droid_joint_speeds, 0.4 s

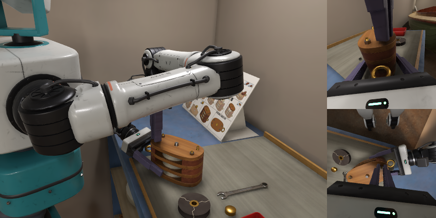R joints 99 18 -96 101 -82 85 -85, 409 -26 135, 0 0 -100, 22 98 0, 12. L joints 67 38 -111 101 -124 -11 6, 438 -59 34, 25 -92 -31, -96 -26 0, 98. Torso joints 388. Base. Camera -59 -652 552, 58 72 -38, 79 -62 1

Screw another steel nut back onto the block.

[0.08, -0.01, -0.10, -0.01, 0.06, -0.09, 2.15, 1.00, -0.01, 0.00, 0.00, -0.01, 0.00, -0.01, 0.00, 0.31, 0.004, 0.000, 0.000, 0.000]
